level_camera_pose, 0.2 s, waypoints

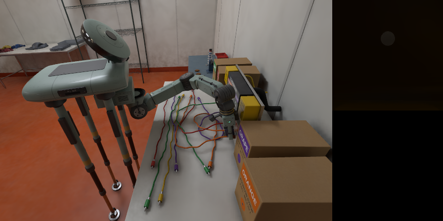R 278 613 645, 22 98 -2, -11 0 -99, 16. Base. Camera 682, -4 56 83, 100 8 0
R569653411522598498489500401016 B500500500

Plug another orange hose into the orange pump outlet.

R569653411522598498489500401000
